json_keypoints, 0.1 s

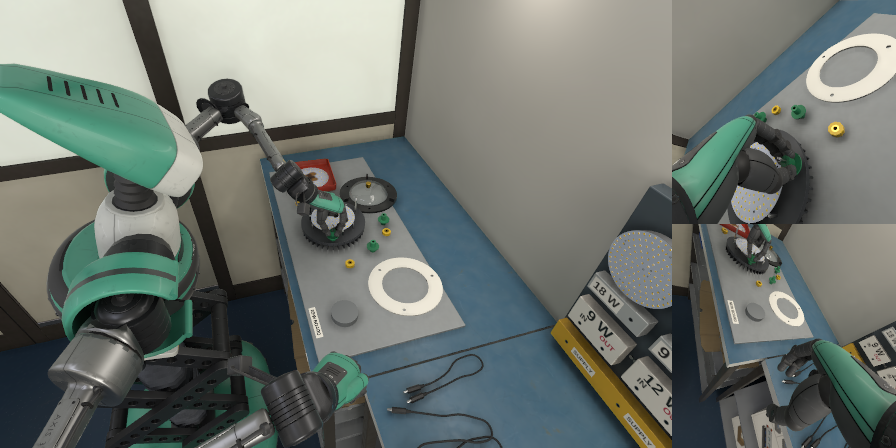R 359 -380 956, 1 0 -100, 72 70 1, 47, tips 15 16 125, 24 77 125, 6 78 125, -10 40 66, -21 39 59. L 489 101 871, 1 1 -100, -100 2 -1, 6, tips 16 -36 124, 24 -57 125, 6 -57 125, -10 -43 56, -22 -42 51. Base. Camera 295 -664 1605, 19 72 -67, 96 -27 -1
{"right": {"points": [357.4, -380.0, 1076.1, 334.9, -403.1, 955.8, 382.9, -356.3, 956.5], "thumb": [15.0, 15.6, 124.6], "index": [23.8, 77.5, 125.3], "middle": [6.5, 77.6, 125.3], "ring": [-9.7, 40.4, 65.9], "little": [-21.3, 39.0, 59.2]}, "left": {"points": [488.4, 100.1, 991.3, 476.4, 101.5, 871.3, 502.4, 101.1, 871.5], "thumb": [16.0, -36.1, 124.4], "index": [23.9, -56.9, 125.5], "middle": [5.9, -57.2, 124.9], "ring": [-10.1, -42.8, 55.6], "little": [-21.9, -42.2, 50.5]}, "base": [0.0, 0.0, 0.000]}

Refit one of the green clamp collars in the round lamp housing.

{"right": {"points": [358.4, -380.2, 1075.5, 335.7, -403.4, 955.2, 383.8, -356.5, 955.8], "thumb": [15.1, 15.3, 124.6], "index": [23.8, 76.9, 125.2], "middle": [6.4, 77.7, 125.3], "ring": [-9.8, 40.4, 65.6], "little": [-20.7, 39.0, 59.0]}, "left": {"points": [487.6, 99.4, 979.0, 477.4, 100.9, 859.1, 497.4, 100.6, 859.0], "thumb": [18.4, -47.1, 121.2], "index": [22.3, -49.8, 123.1], "middle": [5.7, -50.8, 121.8], "ring": [-10.5, -42.2, 56.3], "little": [-21.5, -42.3, 50.4]}}
